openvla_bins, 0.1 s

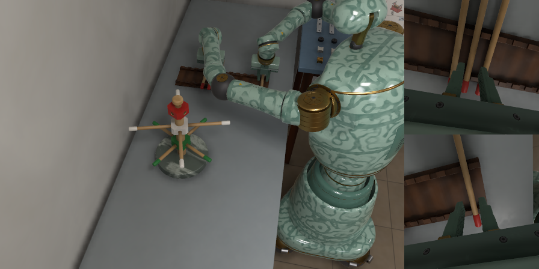R 260 -243 1701, 5 49 87, 98 14 -13, 25. L 41 -275 1730, 5 50 87, 98 14 -13, 25. Base. Camera 1232, -1 -63 -77

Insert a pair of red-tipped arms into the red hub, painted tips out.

128 128 128 128 128 128 58 128 128 128 128 128 128 58 128 128 128
